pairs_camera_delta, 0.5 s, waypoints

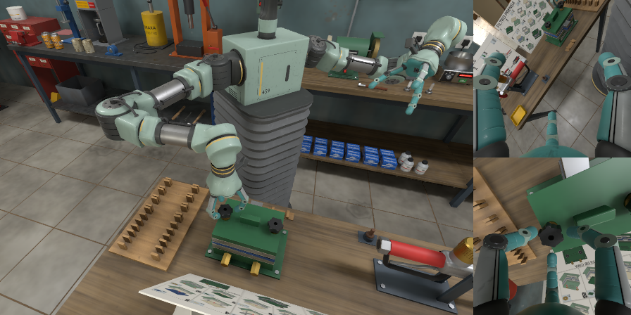R -33 144 710, 0 76 66, 37 61 -70, 52, tips 0 -34 146, 29 17 146, -30 17 147. L 501 -197 751, -61 79 2, -64 -51 58, 142, tips 0 82 147, 71 -41 147, -71 -41 147. Base. Camera 747, 0 -75 -66

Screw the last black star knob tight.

R: position x=+0 y=+0 z=+0 rotation rx=-0.1 ry=-59.2 rz=-51.2 grip=+1 thumb thumb_x=+0 thumb_y=+0 thumb_z=+0 index index_x=+0 index_y=+0 index_z=+0 middle middle_x=+0 middle_y=+0 middle_z=+0 | L: position x=+0 y=+0 z=+0 rotation rx=-0.1 ry=+0.0 rz=+0.1 | base forward=+0 left=+0 turn_left=+0.0
